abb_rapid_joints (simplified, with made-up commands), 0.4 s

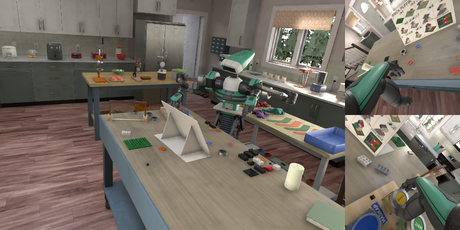R joints 87 77 -84 118 58 -71 60, 489 -313 97, 0 -1 -100, 97 -23 0, 50, tips 15 15 125, 25 80 125, 6 80 125, -10 41 57, -22 41 51. L joints 94 79 -73 126 74 -79 47, 441 272 194, -1 0 -100, -100 0 1, 65, tips 15 -7 124, 24 -86 126, 6 -87 125, -10 -41 66, -21 -39 60. Torso joints 330. Base. Camera 2204 705 770, -80 -49 -34, -54 84 8
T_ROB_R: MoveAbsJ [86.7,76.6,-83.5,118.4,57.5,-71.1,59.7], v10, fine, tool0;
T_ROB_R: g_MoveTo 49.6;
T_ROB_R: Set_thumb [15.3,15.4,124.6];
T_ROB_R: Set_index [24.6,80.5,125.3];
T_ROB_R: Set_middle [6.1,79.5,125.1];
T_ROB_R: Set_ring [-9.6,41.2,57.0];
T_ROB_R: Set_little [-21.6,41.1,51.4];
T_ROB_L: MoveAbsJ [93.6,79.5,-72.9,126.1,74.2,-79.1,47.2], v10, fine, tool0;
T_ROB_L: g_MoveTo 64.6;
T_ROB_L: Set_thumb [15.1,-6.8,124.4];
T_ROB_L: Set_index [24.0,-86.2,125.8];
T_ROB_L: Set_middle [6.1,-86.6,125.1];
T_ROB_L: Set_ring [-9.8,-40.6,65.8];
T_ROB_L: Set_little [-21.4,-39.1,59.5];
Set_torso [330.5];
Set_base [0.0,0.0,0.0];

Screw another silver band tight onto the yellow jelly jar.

T_ROB_R: MoveAbsJ [86.1,70.4,-82.9,117.6,51.8,-86.4,81.3], v80, fine, tool0;
T_ROB_R: g_MoveTo 34.6;
T_ROB_R: Set_thumb [20.9,66.0,103.4];
T_ROB_R: Set_index [20.9,49.9,117.3];
T_ROB_R: Set_middle [5.8,51.8,115.9];
T_ROB_R: Set_ring [-10.6,42.6,55.4];
T_ROB_R: Set_little [-21.6,42.1,51.3];
T_ROB_L: MoveAbsJ [93.6,79.4,-72.9,126.2,74.1,-79.1,47.3], v10, fine, tool0;
T_ROB_L: g_MoveTo 65.3;
T_ROB_L: Set_thumb [15.1,-6.3,123.7];
T_ROB_L: Set_index [23.9,-85.8,125.8];
T_ROB_L: Set_middle [6.1,-87.0,125.1];
T_ROB_L: Set_little [-21.3,-39.1,58.9];
Set_base [-0.1,0.0,0.0];
